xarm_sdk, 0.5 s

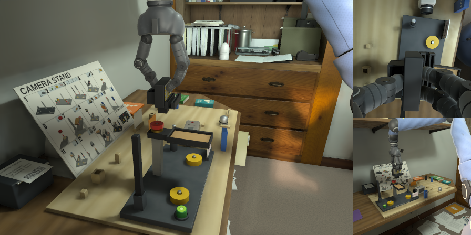R 586 -553 290, -2 2 -100, -70 72 3, 18, tips 0 -21 176, 15 20 178, -15 20 178. Base. Camera 913 -4 461, -51 -77 -39, -83 56 0
arm.set_servo_cartesian([586.1, -553.5, 289.9, 178.5, -0.2, -135.9])
arm.set_gripper_position(102)
arm.move_thumb(0.0, -21.1, 175.8)
arm.move_index(15.2, 19.7, 178.0)
arm.move_middle(-15.2, 19.8, 177.9)
base.move(0.0, 0.0, 0.0)

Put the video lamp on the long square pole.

arm.set_servo_cartesian([673.3, -472.2, 311.2, 178.1, 0.0, -137.3])
arm.set_gripper_position(19)
arm.move_thumb(0.0, 9.2, 161.2)
arm.move_index(15.2, -5.3, 167.0)
arm.move_middle(-15.2, -3.1, 168.1)
base.move(-0.1, 0.0, 0.0)
